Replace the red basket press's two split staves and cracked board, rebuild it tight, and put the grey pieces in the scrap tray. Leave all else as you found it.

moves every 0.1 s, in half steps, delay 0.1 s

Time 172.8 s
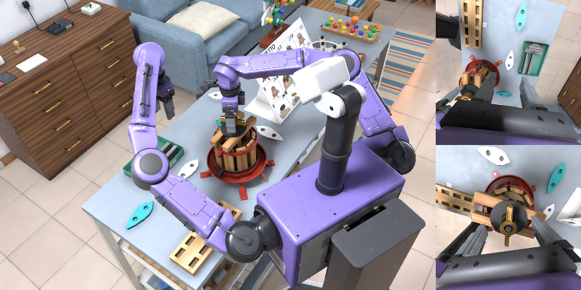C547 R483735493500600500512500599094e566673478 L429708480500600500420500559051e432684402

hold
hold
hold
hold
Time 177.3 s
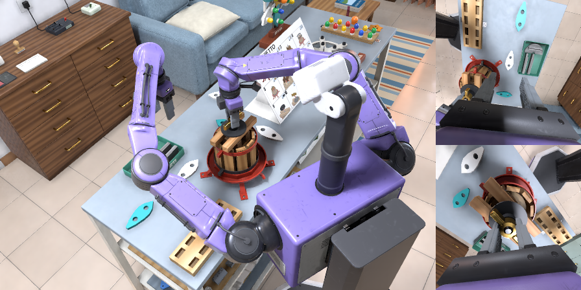C547 R483736493499600500536500407032e563666469 L429708480500600500420500559051e432684402

hold
hold
R502492500
R502470500
R500446500
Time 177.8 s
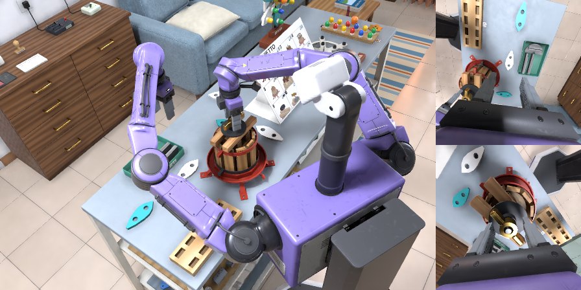C547 R483736493499600500536500407060e563666469 L429708480500600500420500559051e432684402

R500422500500496500500
R500404498500490500500
R500386500500484500500
R500374498500480500500
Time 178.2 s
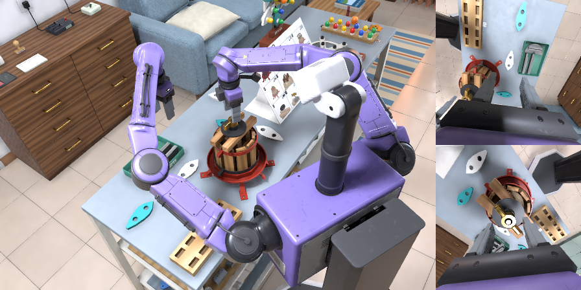C547 R483722493499600500539500408060e563663466 L429708480500600500420500559051e432684402

R500366498500476498500
R500378500500476498500
R500420498
hold
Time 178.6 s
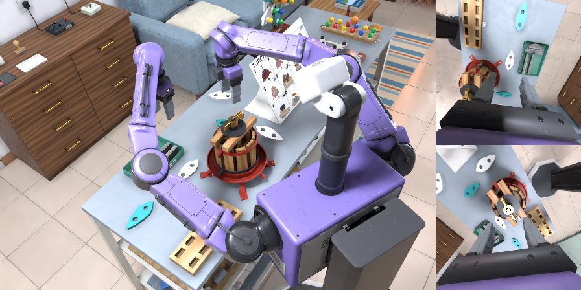C547 R483701493500600500551500414060e559663461 L429708480500600500420500559051e432684402

hold
R502500502
hold
hold
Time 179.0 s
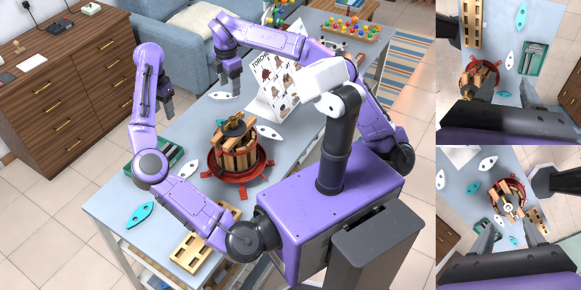C547 R483698493500600500552500415060e558663461 L429708480500600500420500559051e432684402

hold
hold
hold
hold
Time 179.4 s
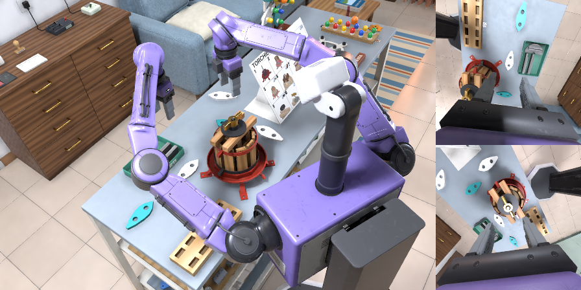C547 R483698493500600500552500415060e558663461 L429708480500600500420500559051e432684402

R500500500
hold
hold
hold
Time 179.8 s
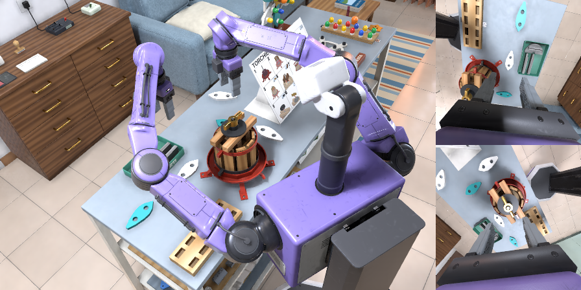C547 R483698493500600500552500415060e558663461 L429708480500600500420500559051e432684402

done
